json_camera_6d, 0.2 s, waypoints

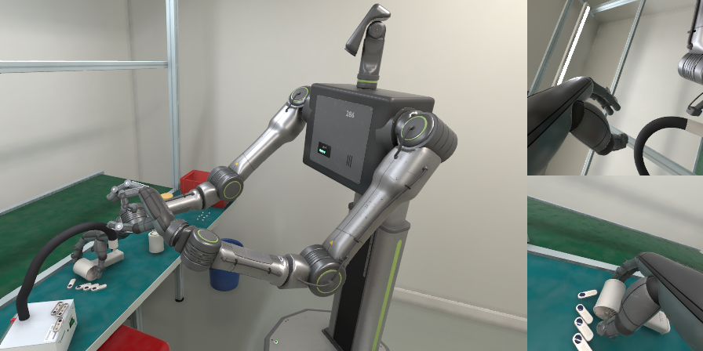R -577 297 1076, -32 94 12, -85 -34 40, 92, tips 18 1 148, 28 110 149, 7 111 149, -12 48 79, -25 46 71. L -364 87 802, -99 10 5, 8 94 -32, 48, tips 18 -23 148, 28 -89 149, 7 -89 149, -12 -48 79, -26 -47 71. Camera 731, 7 -94 -35
{"right": {"position": [-0.577, 0.297, 1.076], "rotation": [-0.420, -0.032, -0.907, -0.847, -0.344, 0.405], "gripper": 0.092, "thumb": [0.018, 0.001, 0.148], "index": [0.028, 0.110, 0.149], "middle": [0.007, 0.111, 0.149], "ring": [-0.012, 0.048, 0.079], "little": [-0.025, 0.046, 0.071]}, "left": {"position": [-0.364, 0.087, 0.802], "rotation": [0.082, 0.315, 0.945, 0.078, 0.944, -0.322], "gripper": 0.048, "thumb": [0.018, -0.023, 0.148], "index": [0.028, -0.089, 0.149], "middle": [0.007, -0.089, 0.149], "ring": [-0.012, -0.048, 0.079], "little": [-0.026, -0.047, 0.071]}}

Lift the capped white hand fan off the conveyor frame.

{"right": {"position": [-0.578, 0.301, 1.077], "rotation": [-0.420, -0.034, -0.907, -0.847, -0.344, 0.405], "gripper": 0.091, "thumb": [0.018, 0.001, 0.148], "index": [0.028, 0.110, 0.149], "middle": [0.007, 0.111, 0.149], "ring": [-0.012, 0.048, 0.079], "little": [-0.025, 0.046, 0.070]}, "left": {"position": [-0.364, 0.087, 0.802], "rotation": [0.084, 0.317, 0.945, 0.079, 0.943, -0.323], "gripper": 0.048, "thumb": [0.018, -0.023, 0.148], "index": [0.028, -0.088, 0.149], "middle": [0.007, -0.088, 0.149], "ring": [-0.012, -0.048, 0.079], "little": [-0.025, -0.047, 0.071]}}
